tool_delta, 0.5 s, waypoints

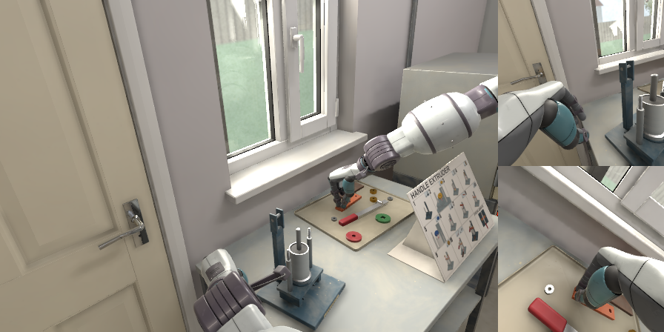R 264 631 985, -3 100 4, -63 -4 78, 0, tips 20 48 153, 25 63 155, 9 54 88. L -79 547 550, 16 88 45, 56 30 -77, 20, tips 22 -38 153, 30 -78 154, 6 -78 155. Base. Camera 663, -4 42 91, 100 9 0

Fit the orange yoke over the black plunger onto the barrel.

R531512502501500512500t502508498i501493498m500500499 L500500500t500500499i500499500m499500500 B500500500
